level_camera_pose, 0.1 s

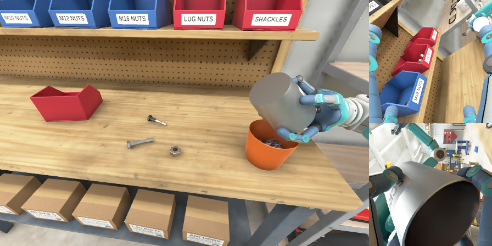R 184 147 244, -98 -16 -13, -2 70 -72, 79, tips 0 -49 123, 46 0 123, 0 44 123, -46 0 123. L -288 -95 306, 97 8 21, 21 2 -98, 126, tips 0 73 123, 73 0 123, 0 -73 123, -73 0 123. Camera 292, 0 60 80, 100 0 0
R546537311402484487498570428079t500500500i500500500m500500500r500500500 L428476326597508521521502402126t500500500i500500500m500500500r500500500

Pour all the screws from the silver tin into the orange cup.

R546537311402484487498570428064t500514499i481500498m500482497r521500497
